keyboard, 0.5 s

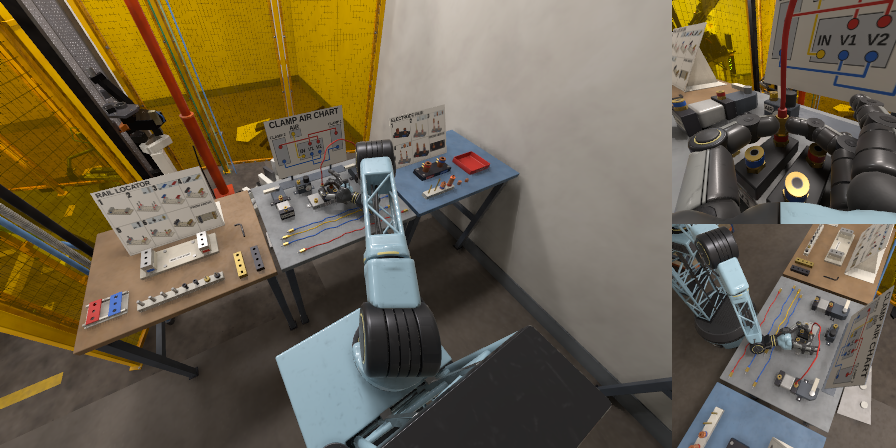R -71 845 970, -88 -1 48, 48 0 88, 6, tips 0 -18 158, 30 94 176, 0 12 161, -30 94 176. Camera 930, 0 77 64, 100 0 0

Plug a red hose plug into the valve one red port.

> d1 r4 thumb 0 -20 12 middle 0 30 21
